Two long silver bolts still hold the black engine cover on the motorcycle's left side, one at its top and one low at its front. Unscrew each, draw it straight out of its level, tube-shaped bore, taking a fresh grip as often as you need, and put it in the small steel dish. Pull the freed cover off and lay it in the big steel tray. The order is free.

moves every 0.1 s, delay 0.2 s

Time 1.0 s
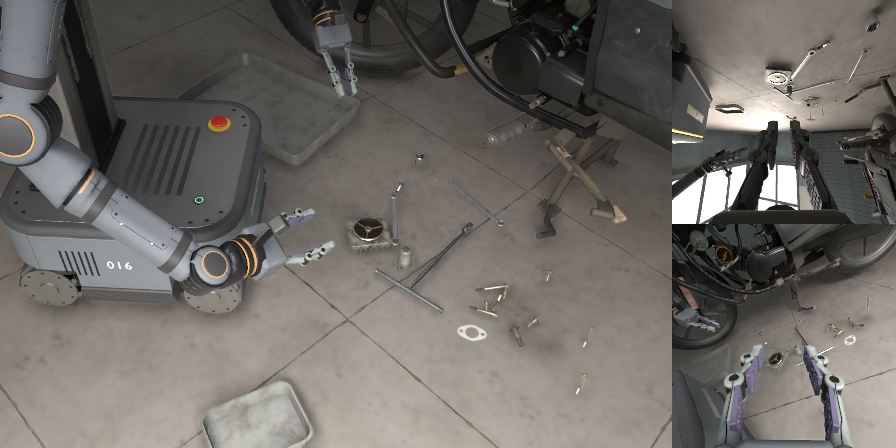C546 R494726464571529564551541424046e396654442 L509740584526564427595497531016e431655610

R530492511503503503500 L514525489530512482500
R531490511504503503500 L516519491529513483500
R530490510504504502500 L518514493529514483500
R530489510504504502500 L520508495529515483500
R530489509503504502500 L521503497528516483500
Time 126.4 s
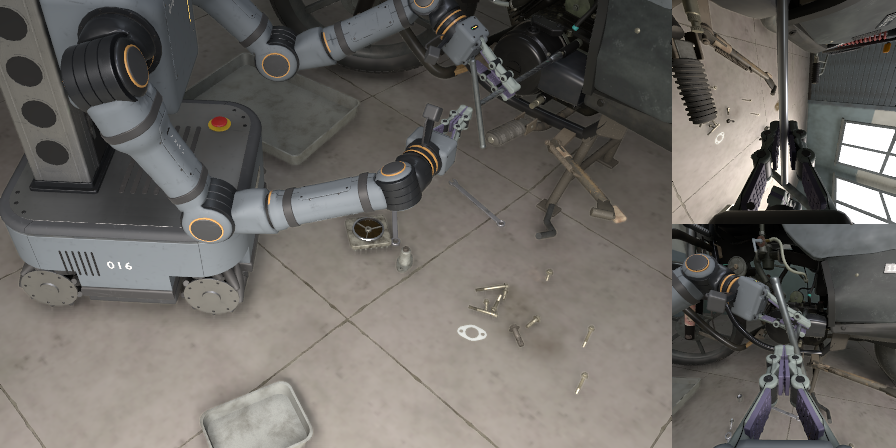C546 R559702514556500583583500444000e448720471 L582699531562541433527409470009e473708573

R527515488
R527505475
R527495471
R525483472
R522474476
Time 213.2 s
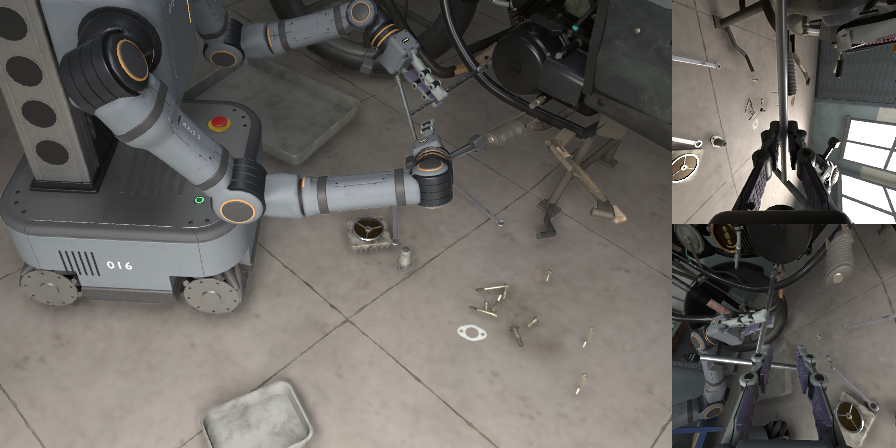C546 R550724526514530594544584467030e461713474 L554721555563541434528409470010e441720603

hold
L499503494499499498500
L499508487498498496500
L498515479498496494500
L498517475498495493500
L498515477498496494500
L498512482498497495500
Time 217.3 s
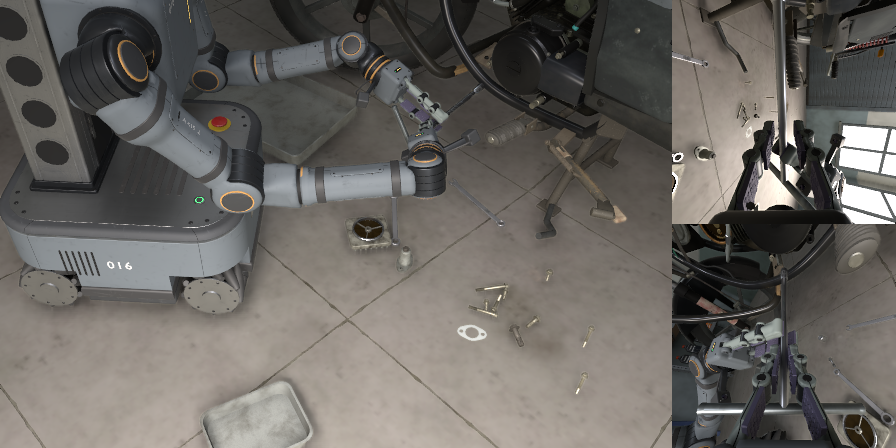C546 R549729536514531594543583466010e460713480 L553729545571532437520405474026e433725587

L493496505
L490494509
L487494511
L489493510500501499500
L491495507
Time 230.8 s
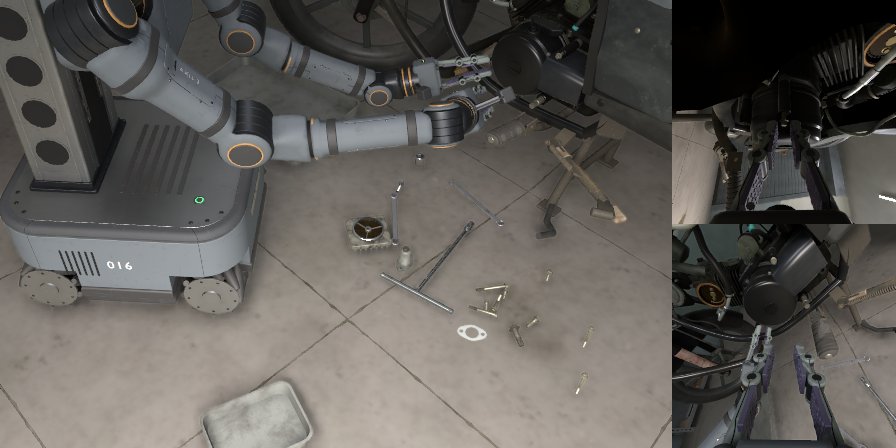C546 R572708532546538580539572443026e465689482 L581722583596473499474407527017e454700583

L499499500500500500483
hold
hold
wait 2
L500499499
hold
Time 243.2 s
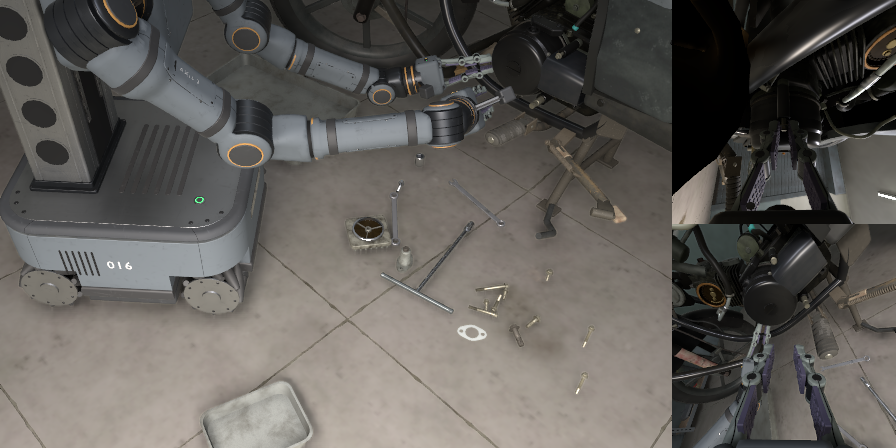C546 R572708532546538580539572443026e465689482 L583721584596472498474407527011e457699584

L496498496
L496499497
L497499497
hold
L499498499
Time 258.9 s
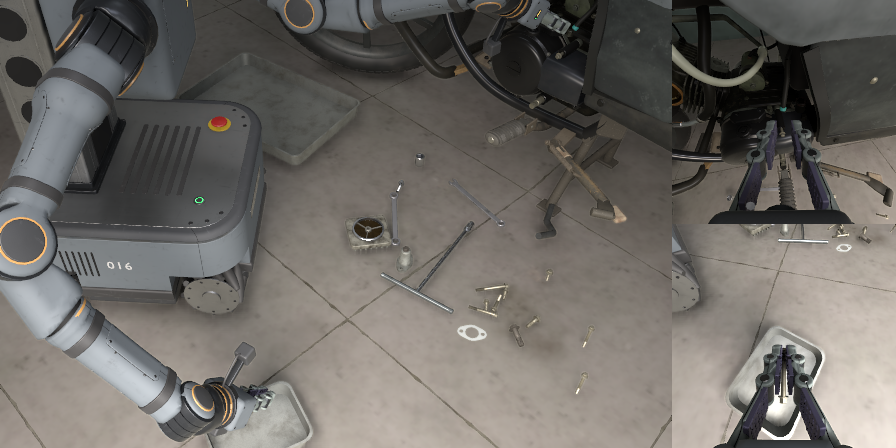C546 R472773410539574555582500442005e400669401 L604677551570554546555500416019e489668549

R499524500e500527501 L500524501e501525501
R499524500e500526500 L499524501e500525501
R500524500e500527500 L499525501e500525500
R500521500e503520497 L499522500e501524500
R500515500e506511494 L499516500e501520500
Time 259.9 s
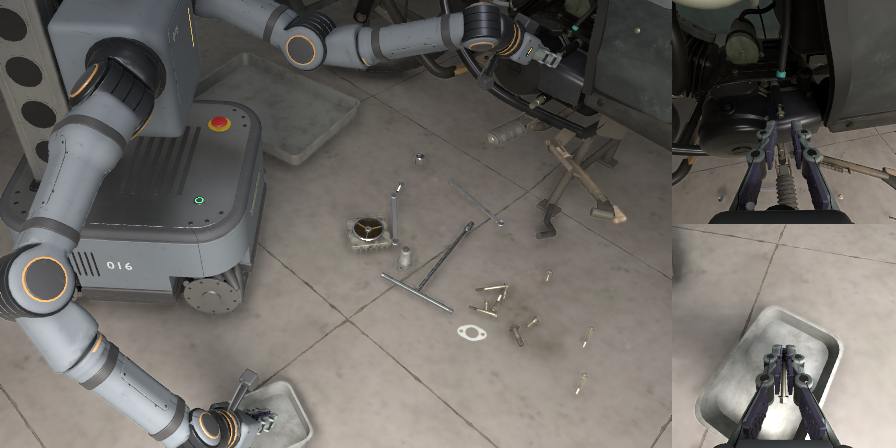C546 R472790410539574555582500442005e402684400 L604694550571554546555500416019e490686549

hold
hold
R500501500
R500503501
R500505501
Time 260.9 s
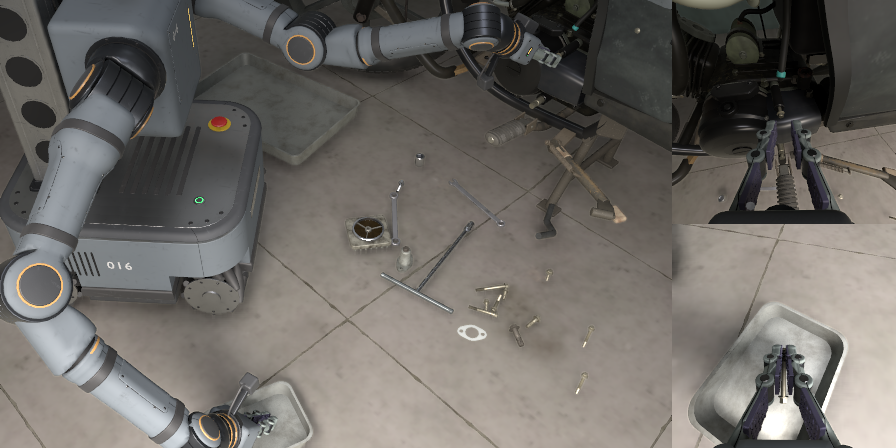C546 R472793410539574555582500442005e400690402 L604694550571554546555500416019e490686549

R500503500
R499502500
R500499500
hold
hold
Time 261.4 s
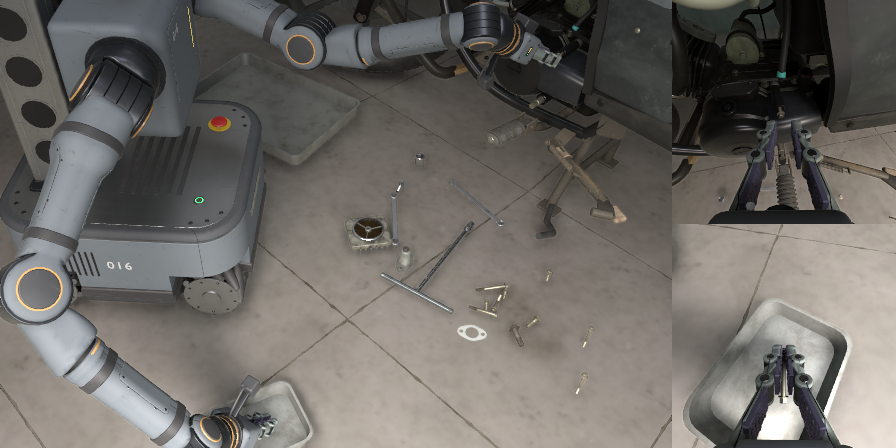C546 R472794410538574555582500442005e399694404 L604694550571554546555500416019e490686549

hold
hold
hold
R500499500500500500514
hold
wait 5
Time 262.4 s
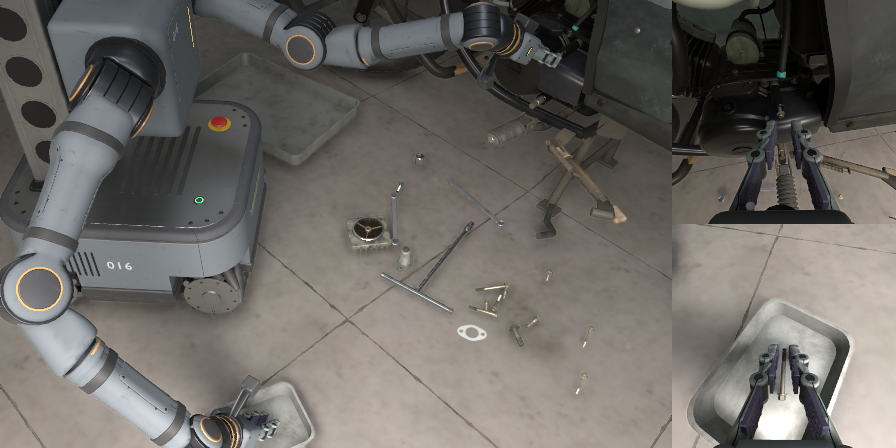C546 R472794410538574555582501442020e399694404 L604694550571554546555500416019e490686549

hold
R500491500499498500500
R502482500499496499500
R510472501498491494500
R517468501497486489500
R527465503494480481500
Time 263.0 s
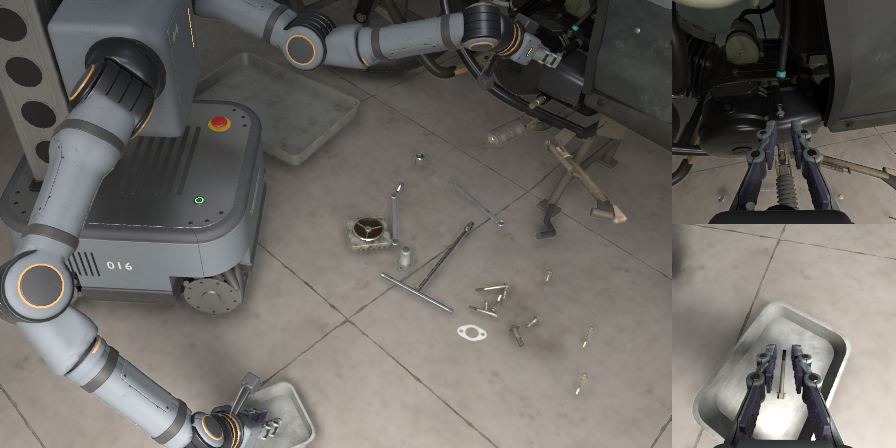C546 R472791410537574556583500445020e400690402 L604694550571554546555500416019e490686549

R535464506491476475500
R538467510488474470500
R539470514487474469500
R537474518485475468500
R536476520484476468500
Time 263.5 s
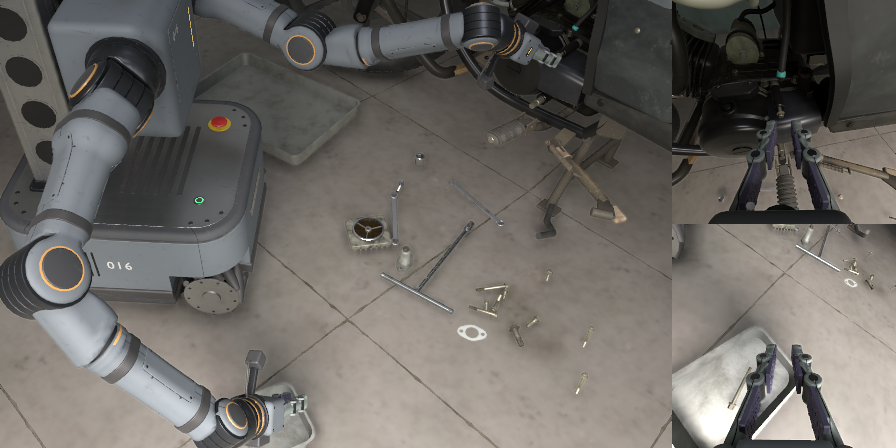C546 R485777413541569560591467475020e409678397 L604694550571554546555500416019e490686549

R535478522483477468500
R535479524483478467500
R535479526482479467500
R534478528482481466500
R534477529482482466500
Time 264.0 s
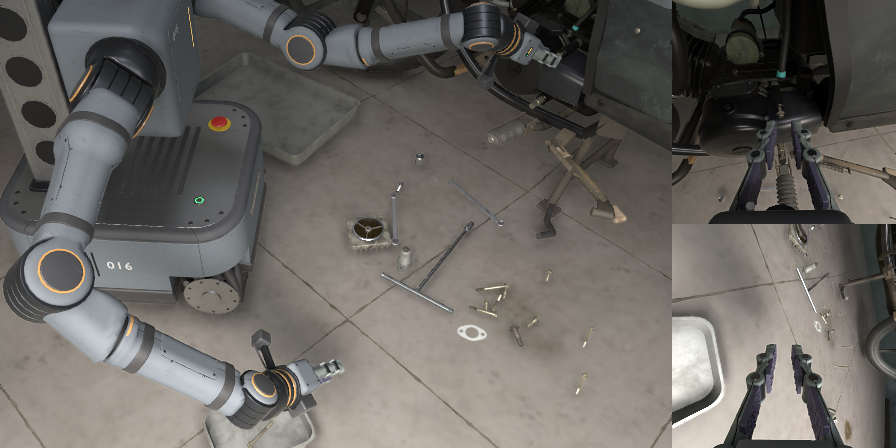C546 R502767423552560560562425522020e409683398 L604694550571554546555500416019e489686549

R534475530482482466500
R535473531481483466500
R535471532481484465500
R535470533481485465500
R535468533481485465500
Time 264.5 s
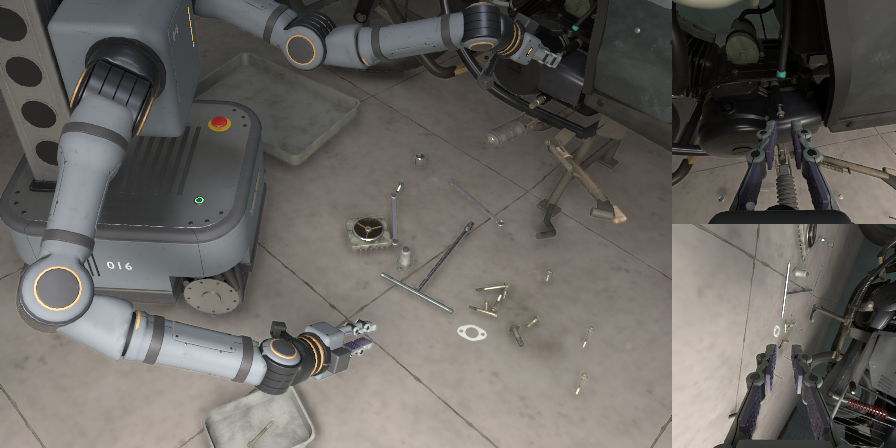C546 R516758434562549561516416552020e407692402 L604694550571554546555500416019e490686549

R534466534480486465500
R533465534480486465500
R532464534479487465500
R531464534479487465500
R530464535478488466500
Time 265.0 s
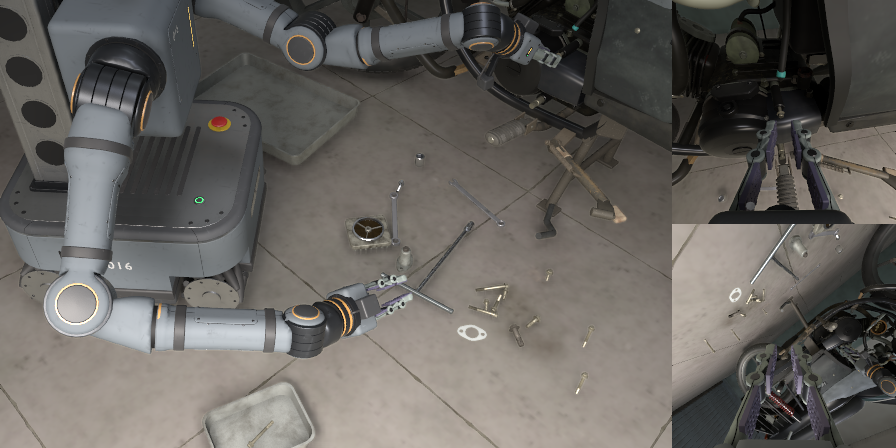C546 R532743450570531564458445572020e412712413 L604694550571554546555500416019e490686549

R529465536478488466500
R529466536477487466500
R528467537477487467500 L500499501500500500497
R527468537476487467500
R526468538476487467500 L502499502
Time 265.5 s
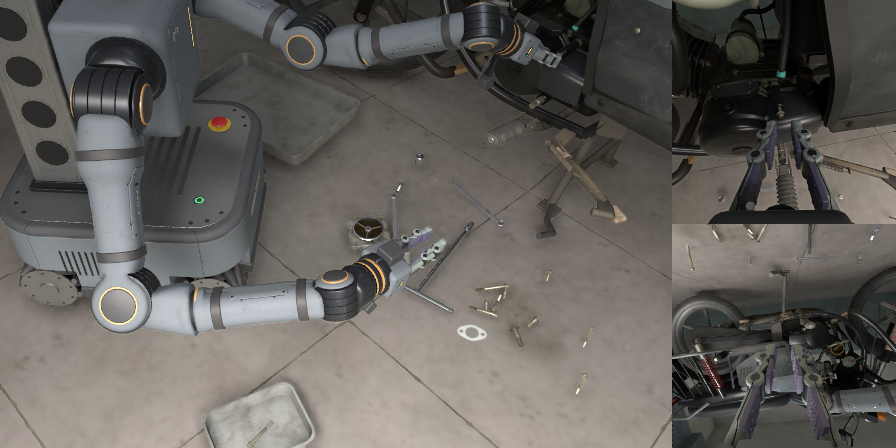C546 R544730464570518569431493572020e421723424 L604694550571554546555500416019e489686549

R526470539476486467500 L503500504
R525471540476486468500 L505500505
R524472541476485468500 L506501507
R524472541476485468500 L507501508
R525471541477485468500 L508501508
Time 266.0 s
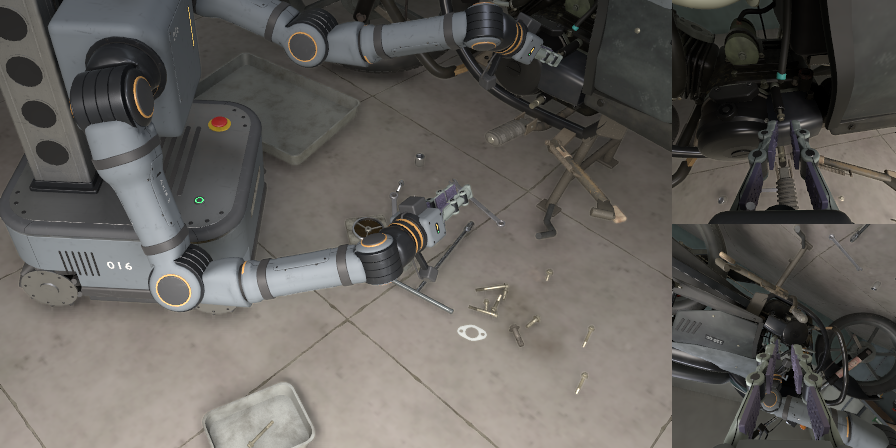C546 R557716482561511579431556546020e443729443 L605695552570554546555501416016e491684550

R525471540477486468500 L508501508
R525471538478487469500 L508500507
R524471536479488471500 L507500508
R522473531482490474500 L506500507
R519476525485492478500 L505500506
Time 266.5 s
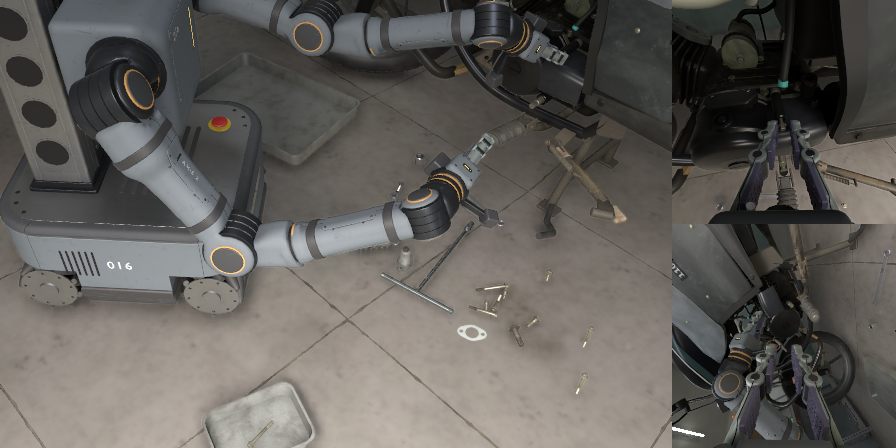C546 R567706498550513586457589512020e459724455 L609695555570554546555501416016e492680553

R515482518489495484500 L503499504
R511486513492497489500 L502499503
R506491507495499493500
hold
hold
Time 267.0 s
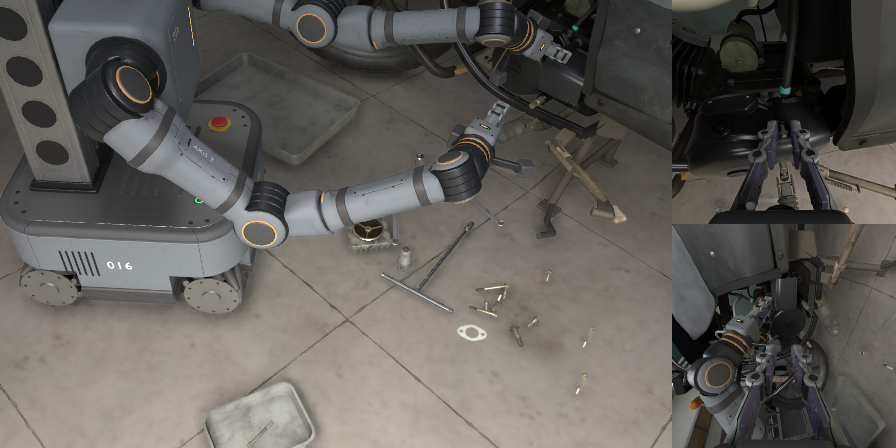C546 R574697507545516588483598491020e472715463 L611696556570554546555501416016e494677554

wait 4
R500500499
hold
hold
R500499500
hold
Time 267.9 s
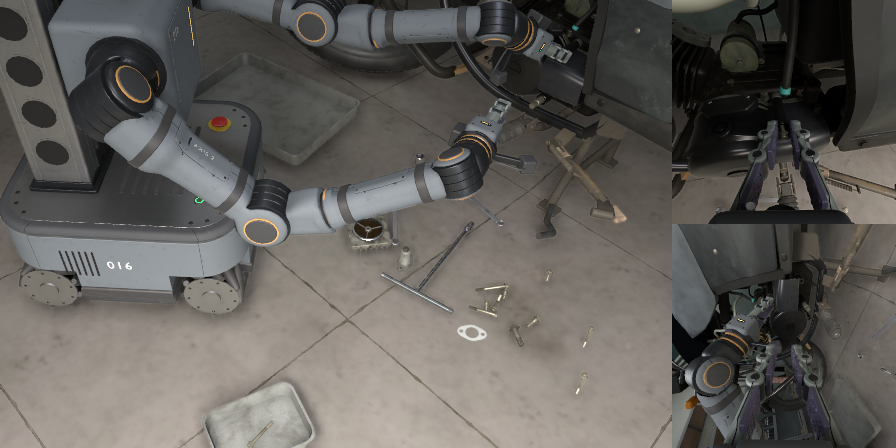C546 R574697507545516588485598489020e472715463 L611696556570554546555500416016e494676554

hold
L499499501501500497500
L499499500503500494500
L498500499506500491500
L498501499508499488500
L498501500508499488500
L499501500507499489500
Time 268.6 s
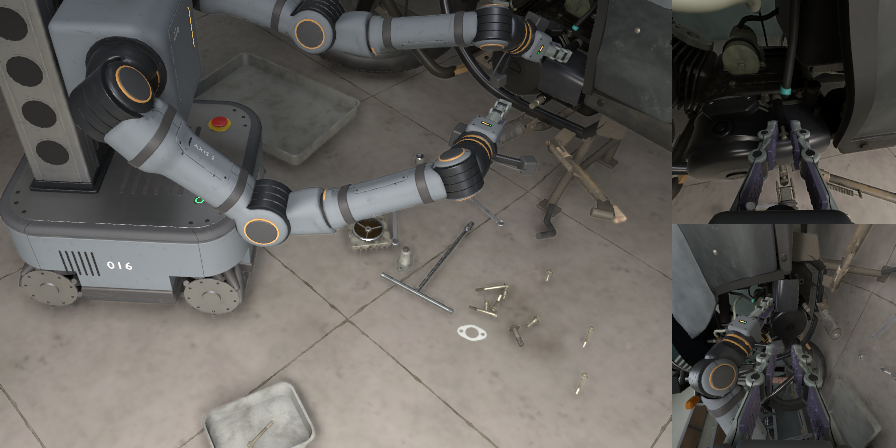C546 R575697507545517588485598489020e472715463 L611696556573549548555500417016e493681553

L499500500505500492500
L499500500503500495500
L499499500502500497500
hold
hold
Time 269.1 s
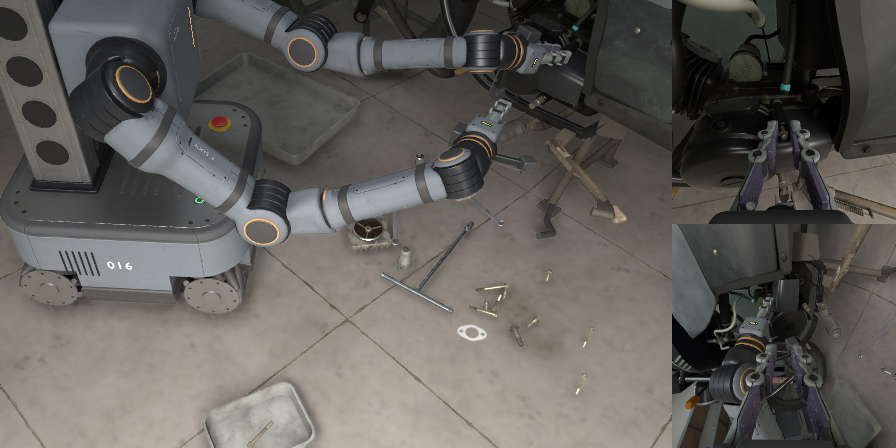C546 R574697507545517588485598489020e472715463 L611696556578534552556500417016e489688551

hold
L499499501500500500494
hold
hold
L499499500
hold
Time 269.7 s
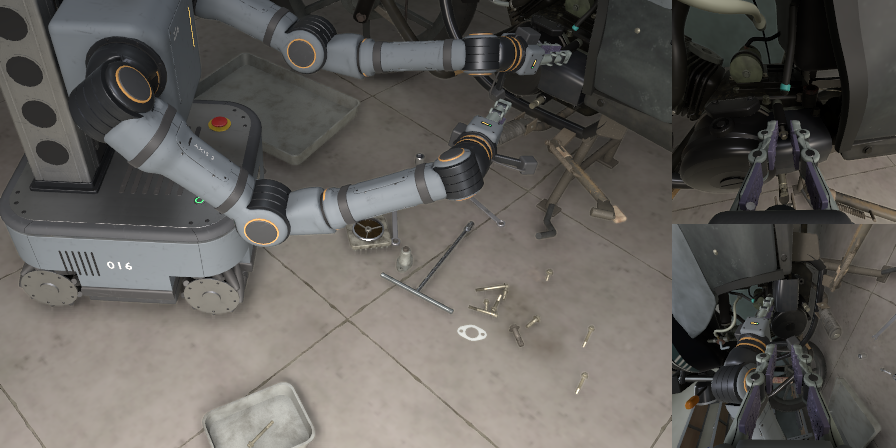C546 R574697507545517588485598489020e472715463 L611696556578532553556500417014e489689551

hold
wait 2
L499499500
L498499500
L498499499
L497499498
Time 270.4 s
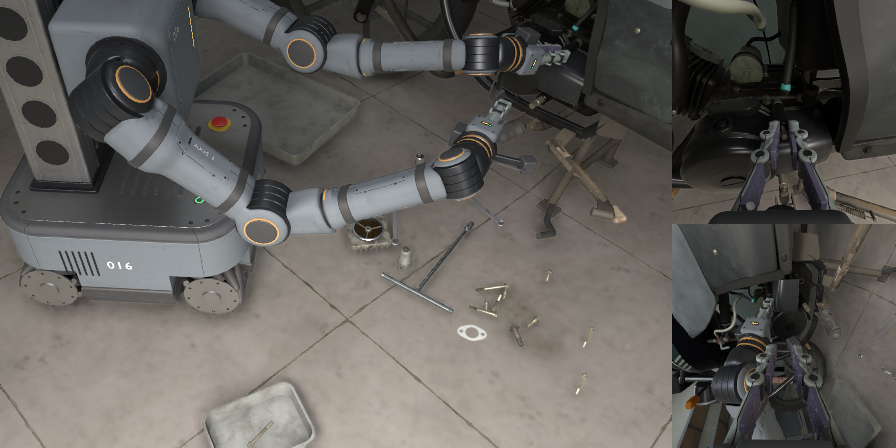C546 R574697507545517588485598489020e472715463 L610696556578532553556500417012e489689551

L497499498
L496499497
L495499497
L495499496
L495499497
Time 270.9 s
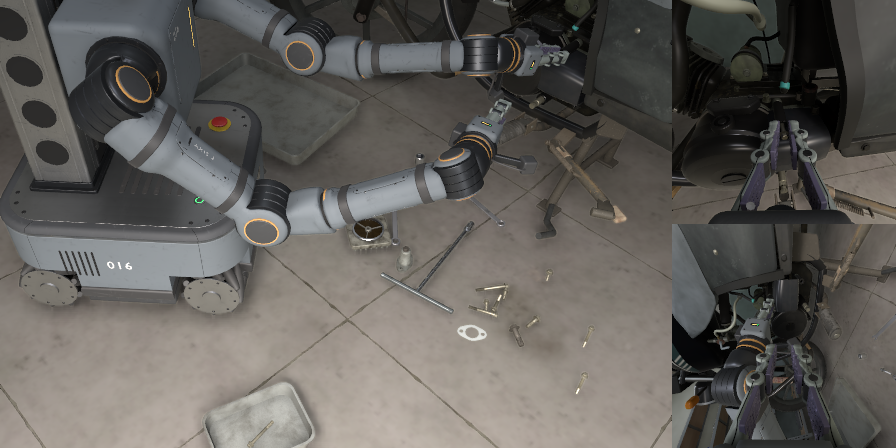C546 R574697507545517588485598489020e472715463 L609696555578532553556500417012e488690550

L495498497
L496498498
L497498498
L497499498
L498499499
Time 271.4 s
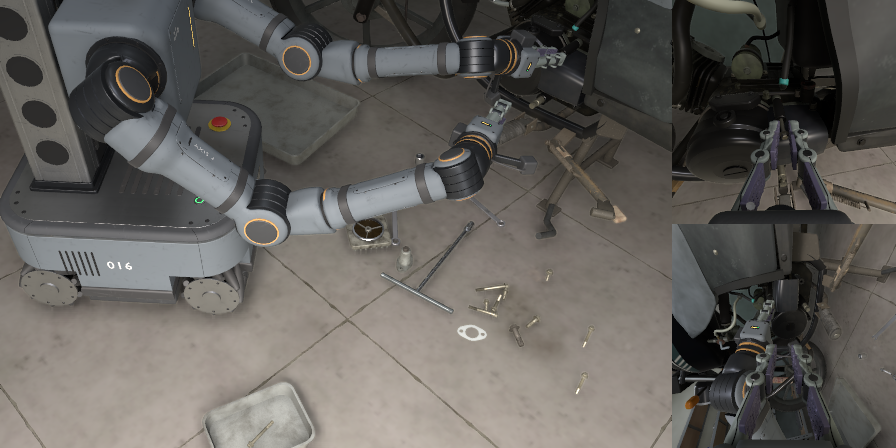C546 R574697507545516588485598489020e472715463 L608696554578532553556500417012e487692549

hold
hold
L499499501500500500506
hold
hold
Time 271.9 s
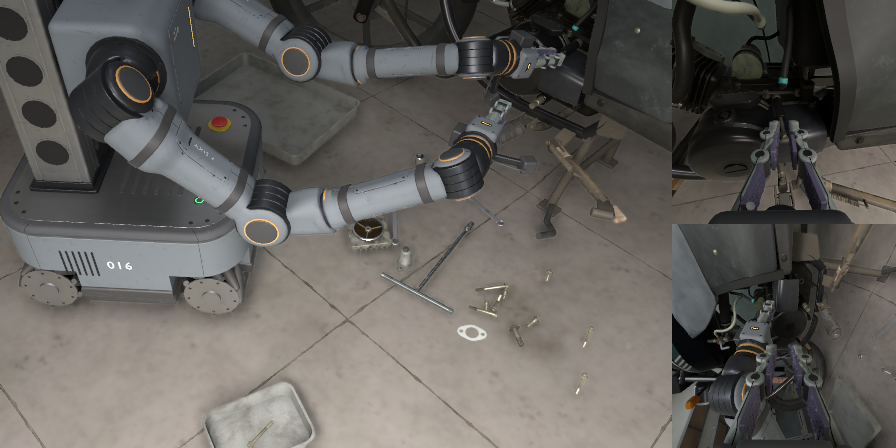C546 R574697507545516588485598489020e472715463 L607696553578532553556500417012e487692549

hold
L499499500499500500500
L500499500498500502500
L500499500496501505500
L500499501494501509500
L500500501492502512500
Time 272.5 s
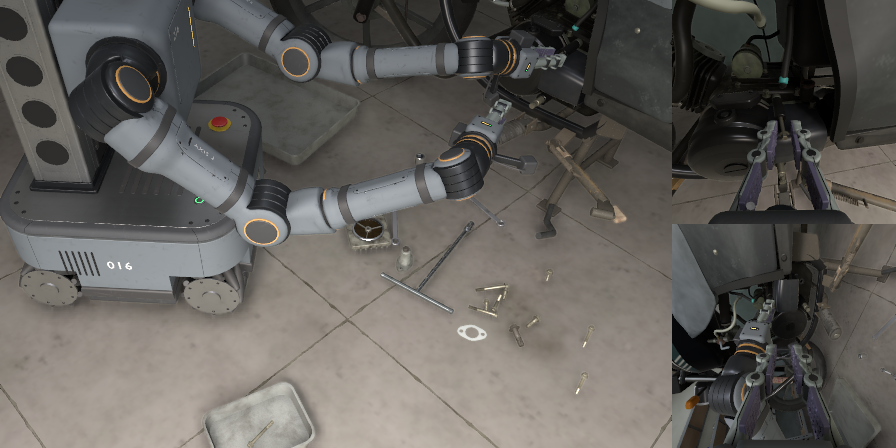C546 R574697507545516588485598489020e472715463 L607697553578533553556500417018e487692549

L500500501491502514500
L500500502491502514500
L500500502493502511500
L500500501495501508500
hold
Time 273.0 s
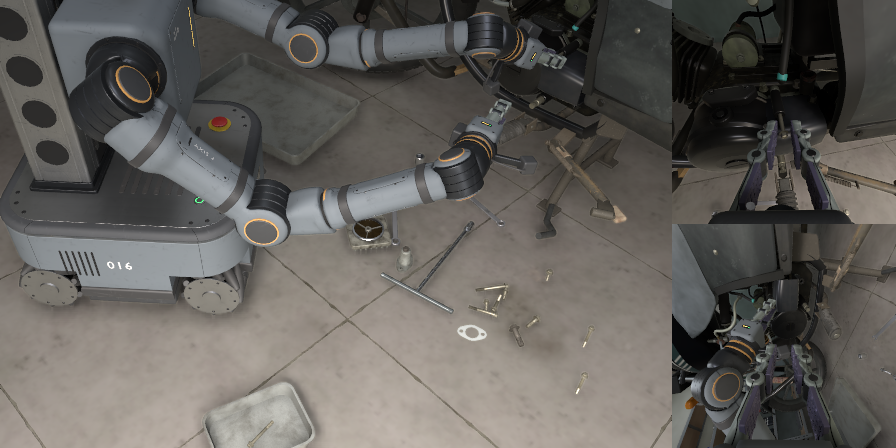C546 R574697507545516588485598489020e472715463 L608697554571553546554500416018e492683552

hold
hold
hold
hold
L499499500499500500491
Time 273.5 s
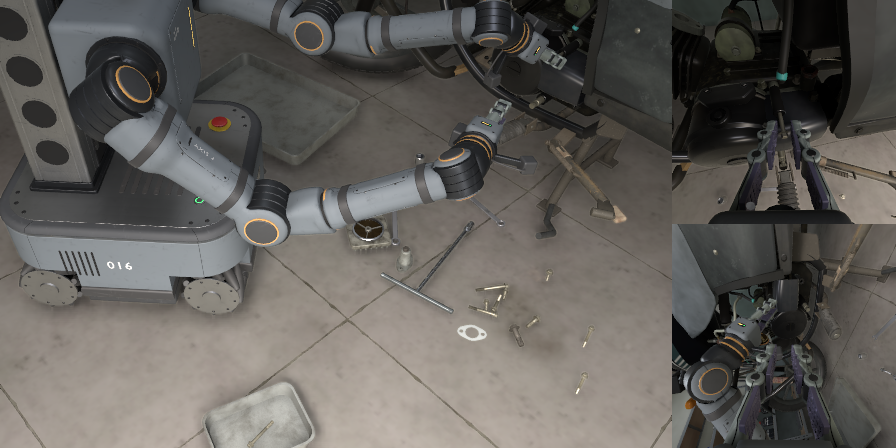C546 R574697507545517588485598489020e472715463 L608697554569558544553500415018e493680553

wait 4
L499498501500500500497
hold
hold
L498499499
L496499498
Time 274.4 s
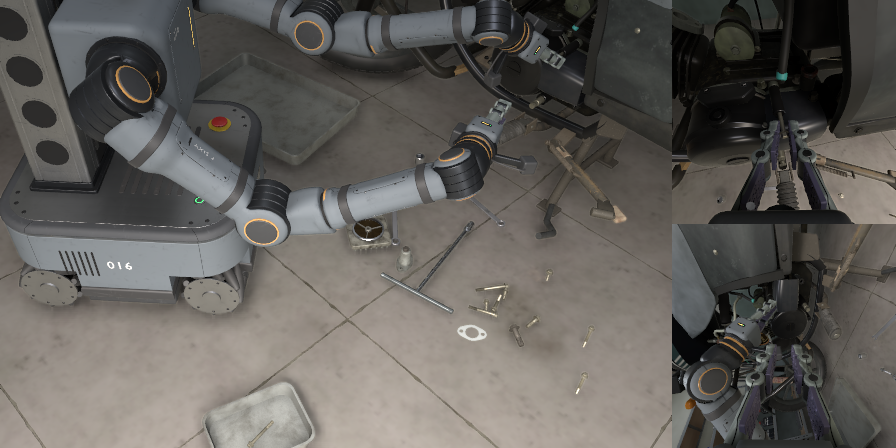C546 R574697507545517588485598489020e472715463 L608697554569559543553500415011e493680553

L495499496
L493499496
L492499495
L491499494
L491499492
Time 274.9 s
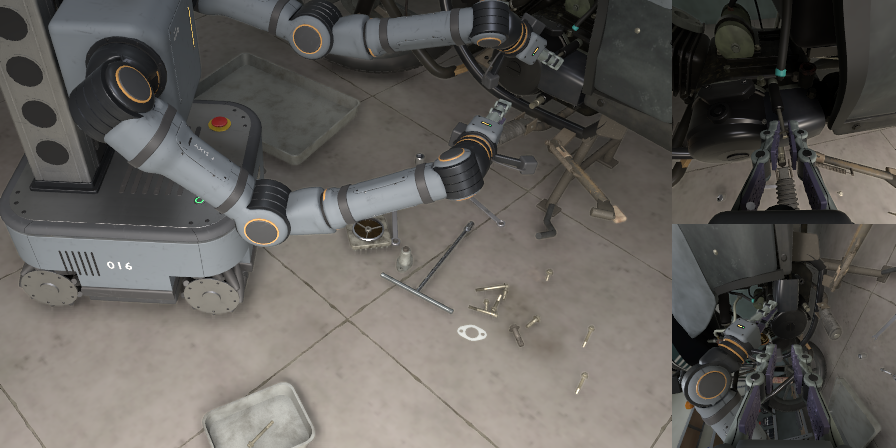C546 R574697507545516588485598489020e472715463 L606697553569559543553500415011e492682552

L491499492
L491499493
L491499494
L492498494
L493499494
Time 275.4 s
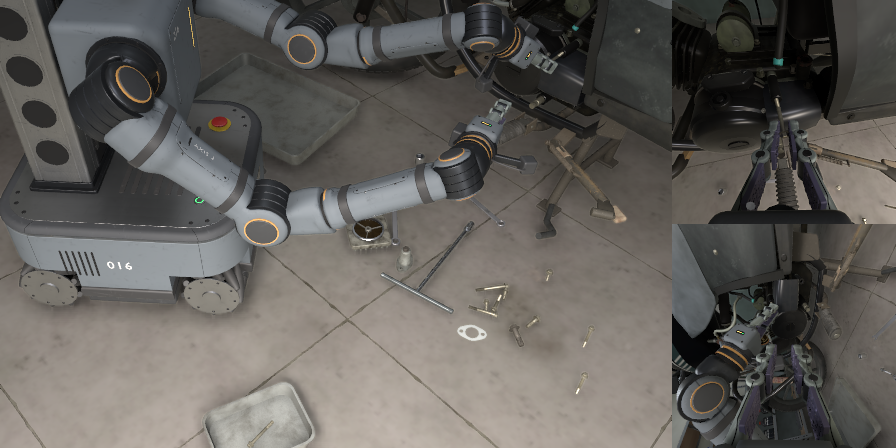C546 R574697507545516588485598489020e472715463 L603697549569558543553500415011e490686550

L495499496
L496499497
hold
hold
hold
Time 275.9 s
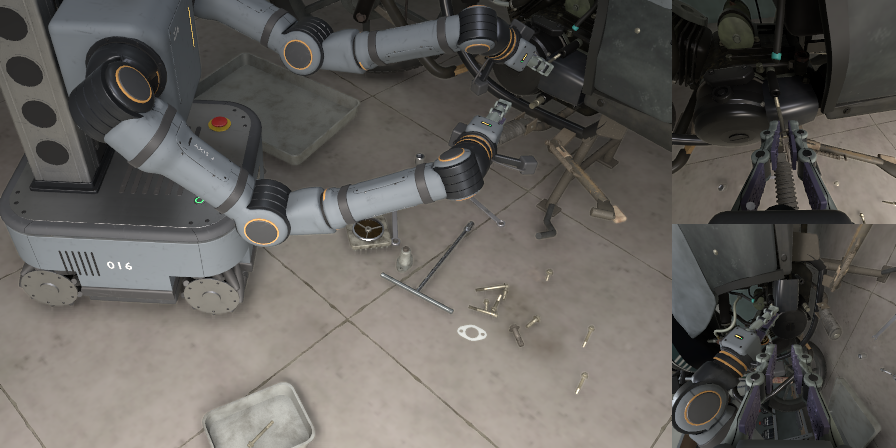C546 R574697507545516588485598489020e472715463 L601697547569558543553500415011e488688548

L500497500499502501500
L500494499498505502500
L498492499497509503500
L495492500495512504500
L487493504495516503500
L479493509496519500500
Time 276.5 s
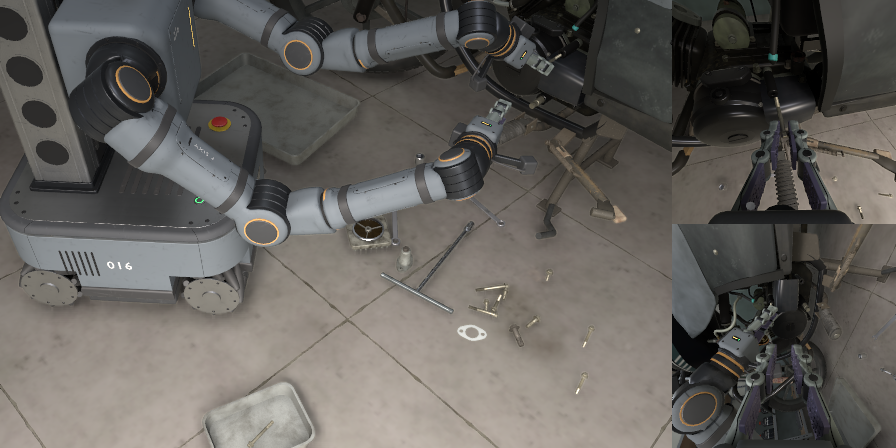C546 R574697507545516588485598489020e472715463 L601696547570561539549499413011e488688548

L470494514498520497500
L464495519499519496500
L460495522500518496500
R500499501 L459496521501518497500
R502500505 L467498514499518500500
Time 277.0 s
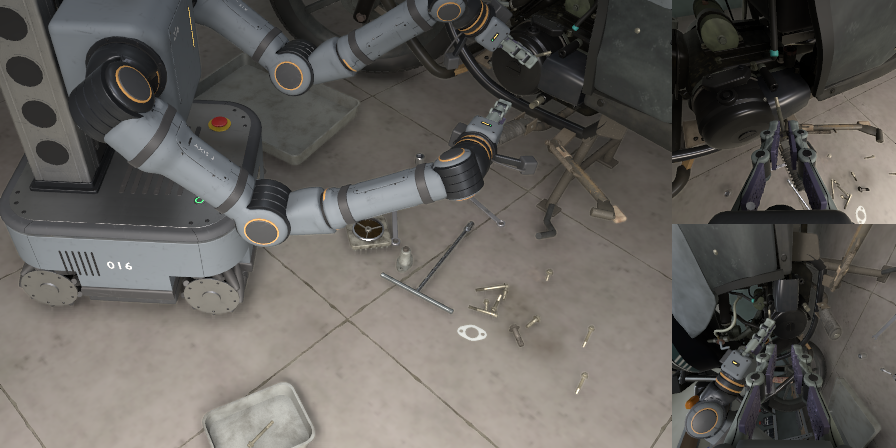C546 R574697507545516588485598489020e472715463 L591694551577562516524495403011e481704552

R504501511 L478500505496517505500
R507502518 L494502497493514511500
R509503524 L506504491490509515500
R512503531 L509508486490502515500
R515504536 L505512483491497512500
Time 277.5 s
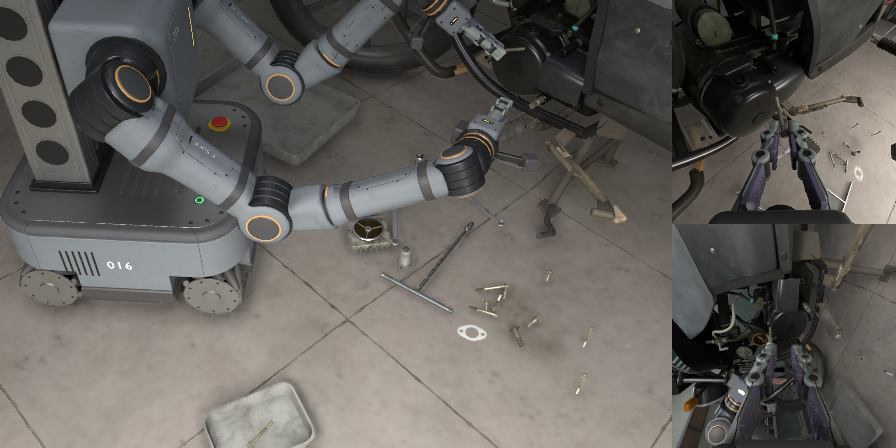C546 R576698510545517588485598489020e473714465 L579693555577564494499491400011e477713561

R516505539501501499500 L496514483494495506500
R517505539 L489513487497496499500
R515505538 L485510492500497496500
R514504536 L486506496501498495500
R512504531
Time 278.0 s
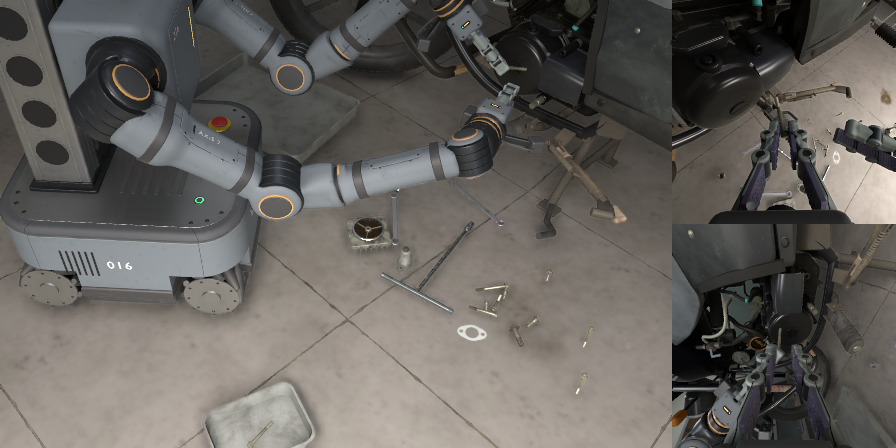C546 R582700525545515588485598490020e477709475 L580698549567573487502480402011e481710561

R511503525500501499500
R508502519 L499499500
R505501514
hold
hold
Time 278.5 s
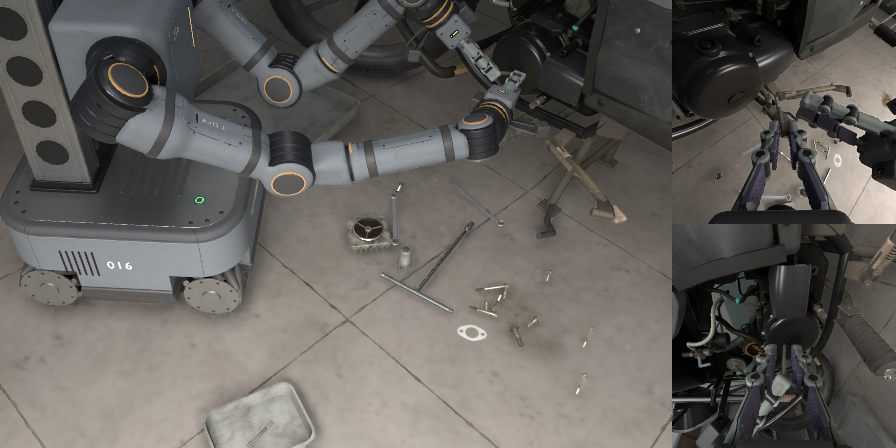C546 R588702538546515588486599491020e481702481 L577700548571570489503481402011e476714557

R500498500
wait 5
R499498500
L500499499
hold
hold
hold
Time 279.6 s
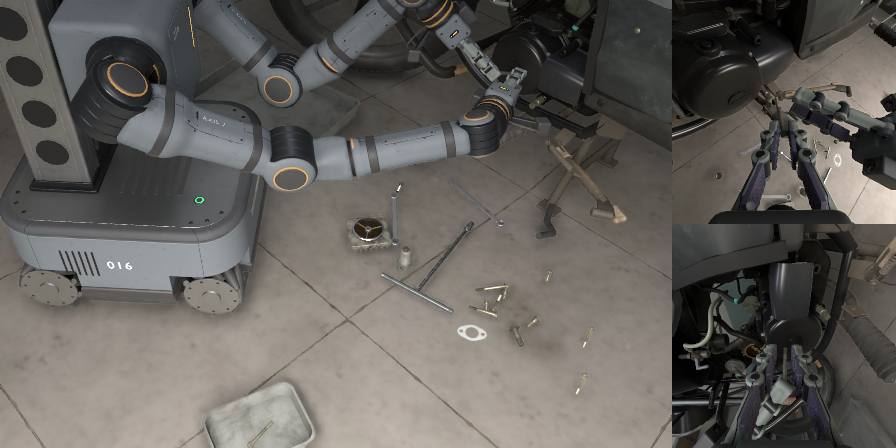C546 R589702540546515587486599491020e482701482 L577700548571570489503481402011e476714557

R499499502
R499500505
R499501510
R499501513
R499502514
R499502513
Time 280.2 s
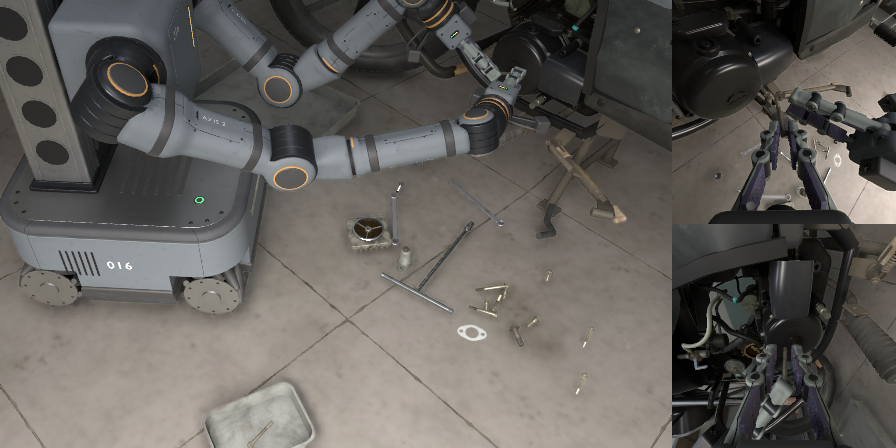C546 R589703541546515587486599491020e482701483 L577700548571570489503481402011e476714557

R499501510
R499500507
R499500504
hold
hold
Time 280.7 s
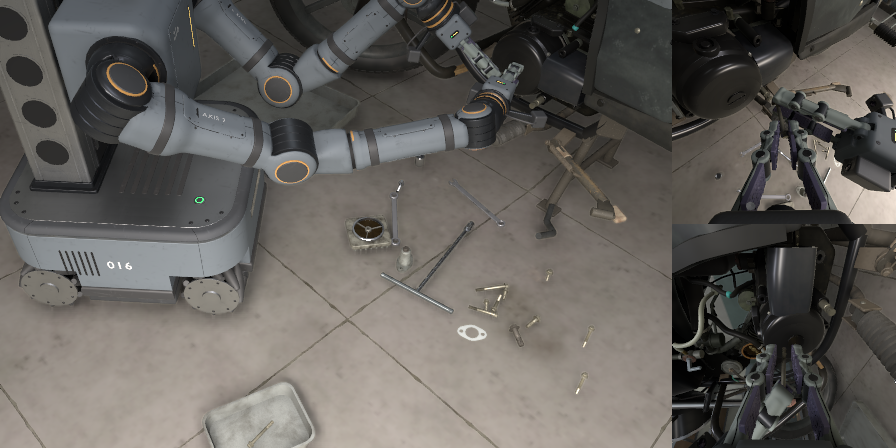C546 R588704546546515587486599491020e482700485 L577700548571570489503481402011e476714557

R499498500500500499480
hold
hold
hold
hold
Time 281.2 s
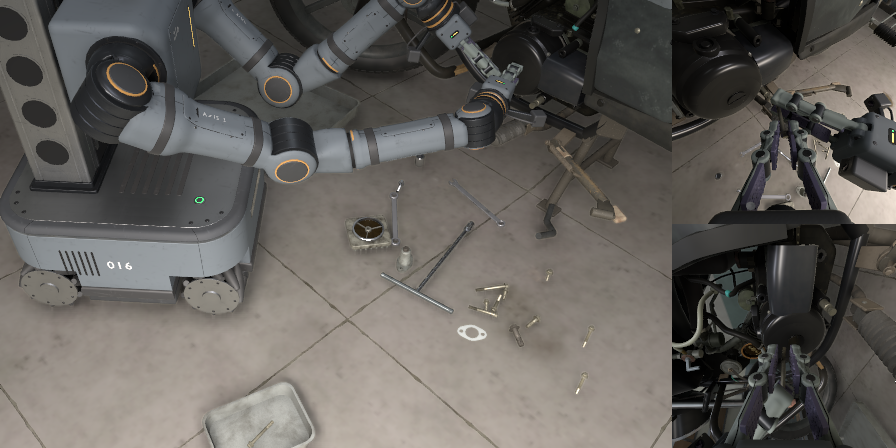C546 R588704547546514587487599491011e482700485 L577700548571570489503481402011e476714557

hold
hold
hold
L499498500500499500507
hold
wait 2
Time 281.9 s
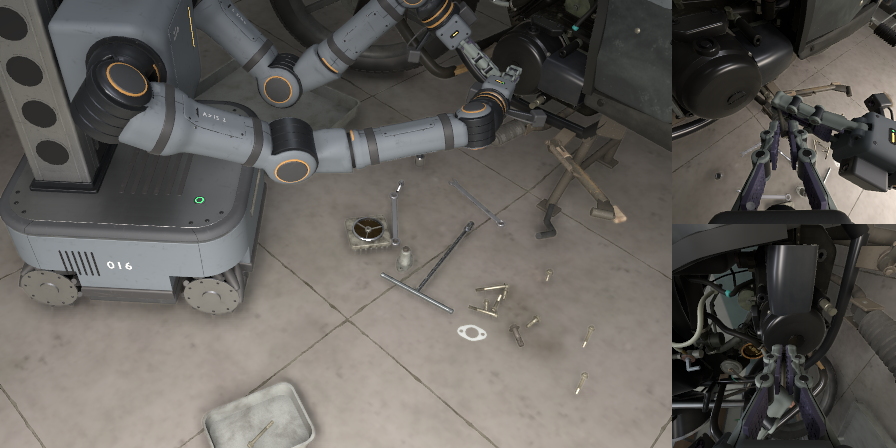C546 R588704547546514587487599491005e482700485 L577700548571570489503481402011e476714557

hold
hold
L498498500
L494496500
L491493501
L488491501500501499500
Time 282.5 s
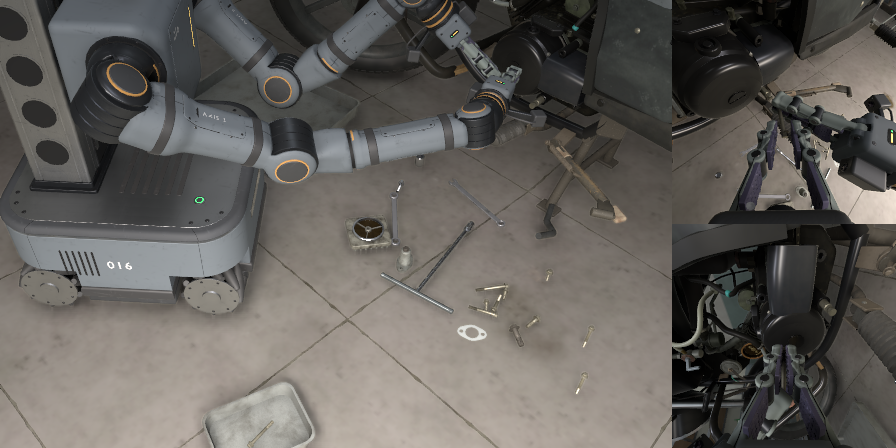C546 R588704547546514587487599491005e482700485 L576700548571570489504481402018e475714557

R499501496500500501500 L488490501
R497504490498500502500 L490492501
R495509479496500503500 L493494501
R493513469494501504500
R491517458493501506500 L500499500502500500500
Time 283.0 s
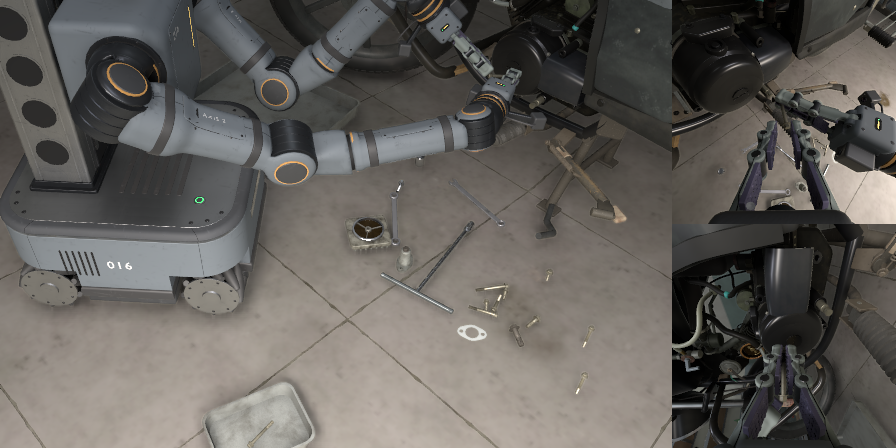C546 R588705545546516587485598490005e481700485 L572697548571569489503481402018e474714556

R487521449491502507500 L506500501504501498500
R484522443490503508500 L511501503507502496540
R481521439488504508500 L516502505510503494540
R479520439488505509500 L519502506514504494540
R477519439487505509500 L522501507519505495540
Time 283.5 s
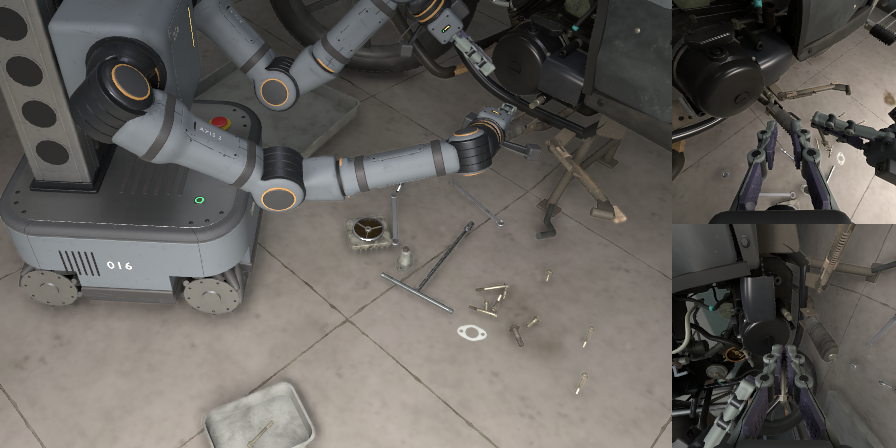C546 R582714523547533582475594477005e476711475 L575697549573567492501487401022e474714555

R474519440487506509500 L522499507522505496540
R472519441487506509500 L521497506523505497533
R469520442486507509500 L520495505523506498500
R467521443486508509500 L519494505523506499500
R465523445485509509500 L519494505523506499500
